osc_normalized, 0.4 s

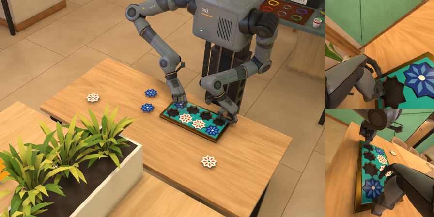R 332 -52 44, -4 3 -100, 50 87 1, 36, tips 16 11 115, 27 83 117, 6 44 66, -13 42 59. L 286 217 26, 0 -2 -100, 25 -97 2, 2, tips 16 -33 108, 25 -58 109, 6 -44 64, -13 -42 57. Base. Camera 1612 747 1364, -60 -43 -67, -60 80 3

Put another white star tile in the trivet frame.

[0.196, -0.221, 0.051, -0.014, -0.018, -0.320, 0.19, -0.001, -0.008, 0.001, 0.000, 0.000, 0.000, 0.000, 0.000, 0.025, 0.001, -0.009, 0.029, 0.322, 0.074, 0.175, 0.013, -0.004, -0.424, 0.37, 0.004, 0.115, 0.026, 0.012, -0.143, 0.025, 0.000, -0.001, 0.043, 0.001, 0.007, 0.035, 0.000, 0.000, 0.000]
